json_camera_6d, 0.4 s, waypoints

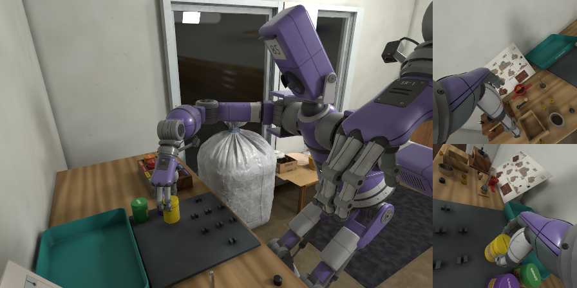R -141 176 754, 2 93 36, -17 35 -92, 43, tips 15 16 124, 24 74 125, 6 74 125, -10 40 62. L 181 56 311, 3 93 36, 93 -16 34, 96, tips 15 12 123, 21 -106 124, 4 -106 125, -13 -107 122. Base. Camera 528, -3 -93 -36
{"right": {"position": [-0.141, 0.176, 0.754], "rotation": [0.986, 0.039, -0.165, -0.168, 0.355, -0.920], "gripper": 0.043, "thumb": [0.015, 0.016, 0.124], "index": [0.024, 0.074, 0.125], "middle": [0.006, 0.074, 0.125], "ring": [-0.010, 0.040, 0.062]}, "left": {"position": [0.181, 0.056, 0.311], "rotation": [-0.372, -0.322, 0.871, 0.928, -0.159, 0.338], "gripper": 0.096, "thumb": [0.015, 0.012, 0.123], "index": [0.021, -0.106, 0.124], "middle": [0.004, -0.106, 0.125], "ring": [-0.013, -0.107, 0.122]}, "base": [0.000, 0.000, 0.000]}

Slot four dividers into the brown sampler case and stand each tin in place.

{"right": {"position": [-0.158, 0.106, 0.771], "rotation": [0.982, 0.040, -0.182, -0.184, 0.359, -0.915], "gripper": 0.028, "thumb": [0.015, 0.034, 0.121], "index": [0.023, 0.065, 0.124], "middle": [0.006, 0.065, 0.123], "ring": [-0.010, 0.041, 0.057]}, "left": {"position": [0.181, 0.056, 0.311], "rotation": [-0.372, -0.322, 0.871, 0.928, -0.159, 0.338], "gripper": 0.096, "thumb": [0.015, 0.012, 0.123], "index": [0.021, -0.106, 0.124], "middle": [0.004, -0.106, 0.125], "ring": [-0.013, -0.107, 0.122]}, "base": [0.000, 0.000, 0.000]}
